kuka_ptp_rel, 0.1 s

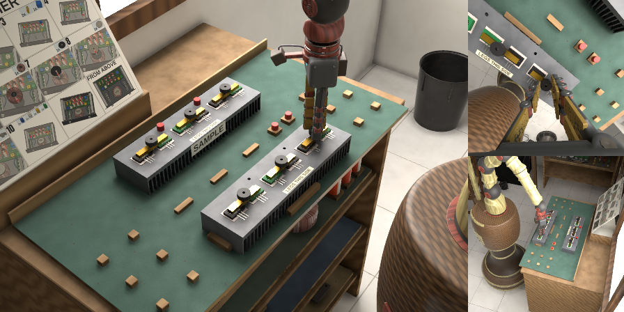R joints 67 -1 39 111 0 32 129, 196 -382 103, -1 1 -100, -26 -96 -1, 23. Torso joints 210. Base. Camera 616 502 890, -20 -72 -67, -96 28 -2

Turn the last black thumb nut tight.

PTP_REL {A1 0.03, A2 -0.02, A3 0.03, A4 -0.01, A5 0.12, A6 0.00, A7 10.69}
GRIP(37.7)
